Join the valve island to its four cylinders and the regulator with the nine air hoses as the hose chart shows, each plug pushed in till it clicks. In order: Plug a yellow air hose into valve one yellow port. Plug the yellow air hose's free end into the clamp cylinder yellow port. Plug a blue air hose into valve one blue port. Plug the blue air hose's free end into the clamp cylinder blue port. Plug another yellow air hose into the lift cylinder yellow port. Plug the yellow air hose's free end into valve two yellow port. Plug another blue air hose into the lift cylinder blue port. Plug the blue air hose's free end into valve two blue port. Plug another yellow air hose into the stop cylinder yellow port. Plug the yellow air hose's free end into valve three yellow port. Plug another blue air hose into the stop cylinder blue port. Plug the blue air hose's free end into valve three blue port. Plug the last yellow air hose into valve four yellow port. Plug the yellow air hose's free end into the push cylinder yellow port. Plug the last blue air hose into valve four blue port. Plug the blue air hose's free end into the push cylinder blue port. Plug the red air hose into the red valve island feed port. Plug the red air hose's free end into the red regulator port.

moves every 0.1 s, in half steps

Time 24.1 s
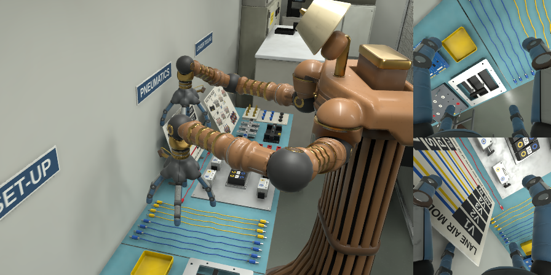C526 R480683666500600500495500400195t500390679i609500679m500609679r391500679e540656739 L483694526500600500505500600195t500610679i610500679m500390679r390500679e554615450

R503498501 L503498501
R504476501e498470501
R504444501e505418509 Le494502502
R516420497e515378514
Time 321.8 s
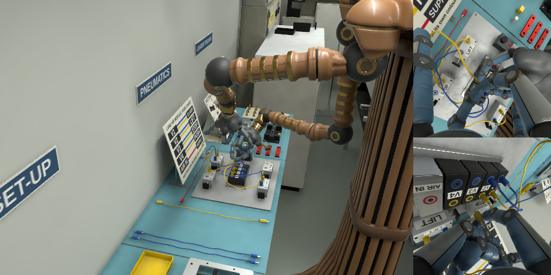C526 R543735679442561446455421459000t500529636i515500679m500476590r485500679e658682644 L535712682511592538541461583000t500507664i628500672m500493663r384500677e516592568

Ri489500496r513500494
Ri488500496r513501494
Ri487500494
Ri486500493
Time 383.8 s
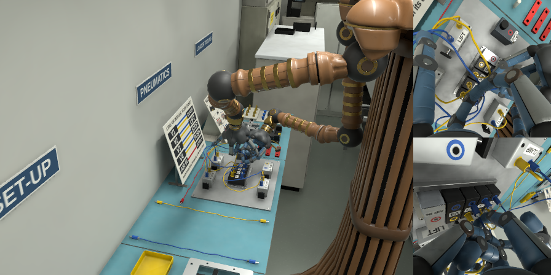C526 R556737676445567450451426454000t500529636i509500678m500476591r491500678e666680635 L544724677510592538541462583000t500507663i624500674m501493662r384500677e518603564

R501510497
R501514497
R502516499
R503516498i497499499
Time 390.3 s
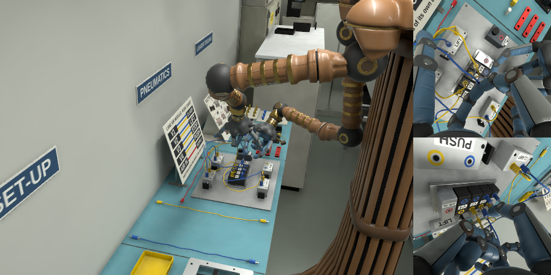C526 R564731683445567450451426454000t500529636i529500679m500476590r470500679e666680635 L546714679510592538541462583000t500507663i624500674m501493662r384500677e517596565

hold
hold
hold
hold
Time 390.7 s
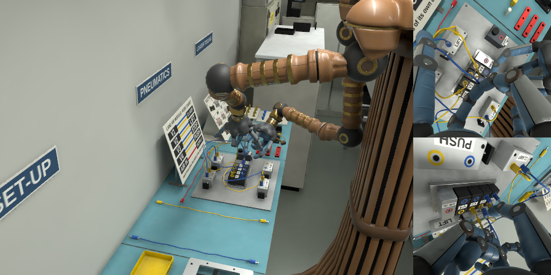C526 R564731683445567450451426454000t500529636i529500679m500476590r470500679e666680635 L546714679510592538541462583000t500507663i624500674m501493662r384500677e517596565

hold
hold
hold
hold
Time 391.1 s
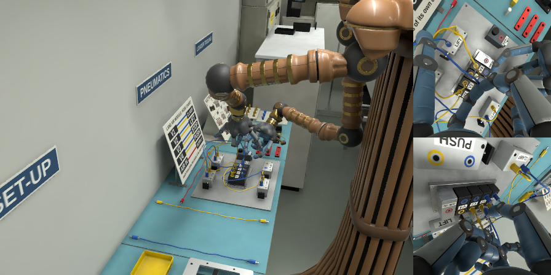C526 R564731683445567450451426454000t500529636i529500679m500476590r470500679e666680635 L546714679510592538541462583000t500507663i624500674m501493662r384500677e517596565

hold
hold
hold
hold
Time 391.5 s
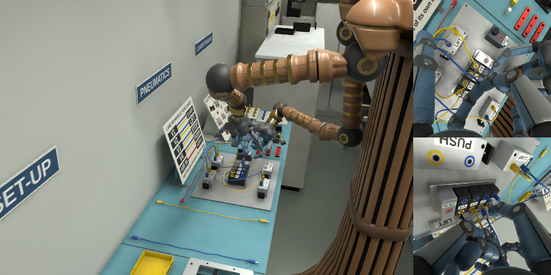C526 R564731683445567450451426454000t500529636i529500679m500476590r470500679e666680635 L546714679510592538541462583000t500507663i624500674m501493662r384500677e517596565

hold
hold
hold
hold
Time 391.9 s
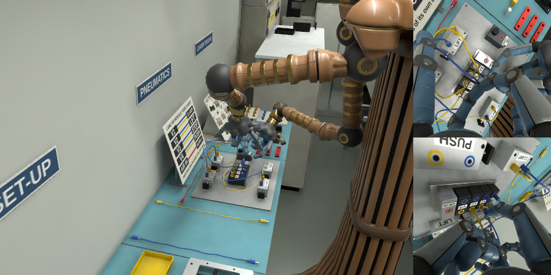C526 R564731683445567450451426454000t500529636i529500679m500476590r470500679e666680635 L546714679510592538541462583000t500507663i624500674m501493662r384500677e517596565

hold
hold
hold
hold
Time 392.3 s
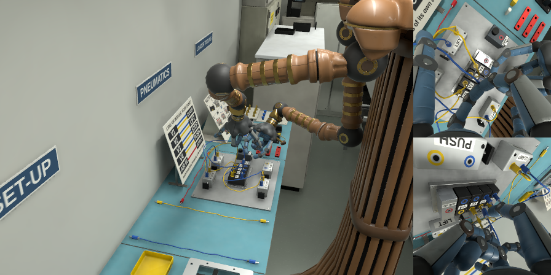C526 R564731683445567450451426454000t500529636i529500679m500476590r470500679e666680635 L546714679510592538541462583000t500507663i624500674m501493662r384500677e517596565

hold
hold
hold
hold
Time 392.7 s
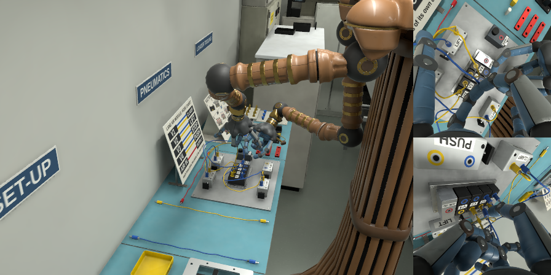C526 R564731683445567450451426454000t500529636i529500679m500476590r470500679e666680635 L546714679510592538541462583000t500507663i624500674m501493662r384500677e517596565

hold
R497500495492500505500
R492504491485500509500
R488508489479500515500
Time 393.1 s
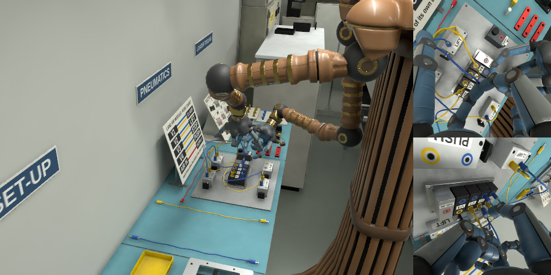C526 R563731682443562446454421459000t500529636i529500679m500476590r470500679e665680636 L546714679510592538541462583000t500507663i624500674m501493662r384500677e517596565

R487510487476500518500
R486510490476500518500
R486508490477500516500
R486508485481500514500
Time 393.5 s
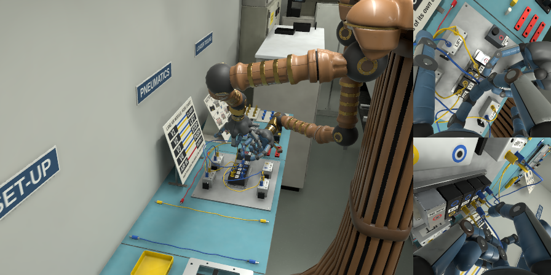C526 R559733680436543436465410474000t500529636i529500679m500476590r470500679e661681640 L546714679510592538541462583000t500507663i624500674m501493662r384500677e517596565

R484510482486500511500
R479512478493502507500
R478510476498502504500
R487504482
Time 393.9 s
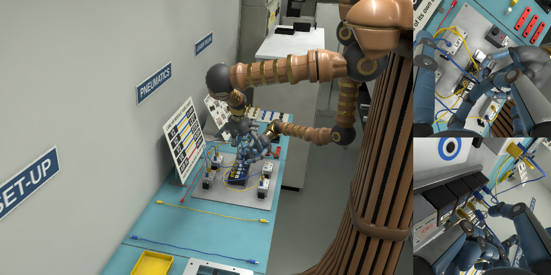C526 R554735675434535434471406481000t500529636i530500679m500476590r470500679e660681641 L546714679510592538541462583000t500507663i624500674m501493662r384500677e517596565

R497500492500500500500
hold
hold
hold
hold
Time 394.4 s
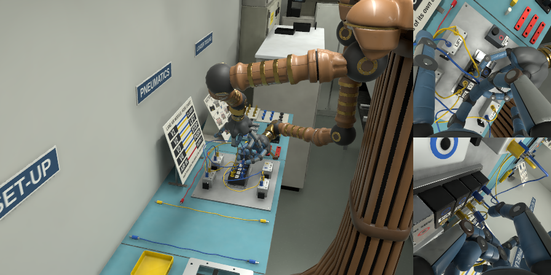C526 R554736675434534434470406481000t500529636i530500679m500476590r470500679e660681641 L546714679510592538541462583000t500507663i624500674m501493662r384500677e517596565

hold
R502500499503500501500
R503500501504500502500
R503498501
hold
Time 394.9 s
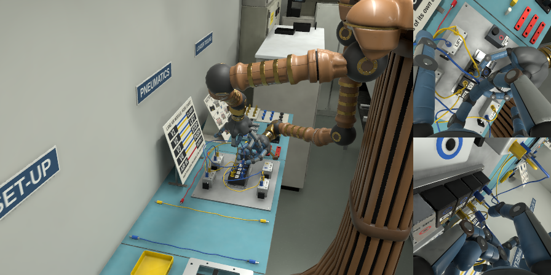C526 R554736675433535434471406480000t500529636i530500679m500476590r470500679e660681641 L546714679510592538541462583000t500507663i624500674m501493662r384500677e517596565

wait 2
Ri492500500r508500500
hold
Ri492500500r508500500
Ri492500500r508500500
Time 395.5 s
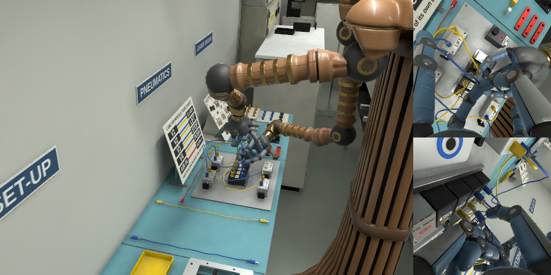C526 R554736675433535434471406479000t500529636i522500679m500476590r478500679e660681641 L546714679510592538541462583000t500507663i624500674m501493662r384500677e517596565

Ri492500500r508500500
Ri491500498r509500498
Ri488500496r512500496
Ri488500495r512500495
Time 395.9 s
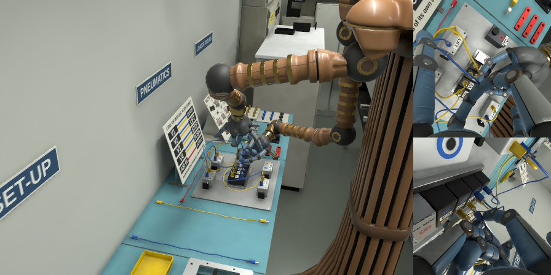C526 R554736675433535434471406479000t500529636i515501679m500476590r486500679e660681641 L546714679510592538541462583000t500507663i624500674m501493662r384500677e517596565

Ri487499495r512500495
Ri486499493r514501493
hold
hold
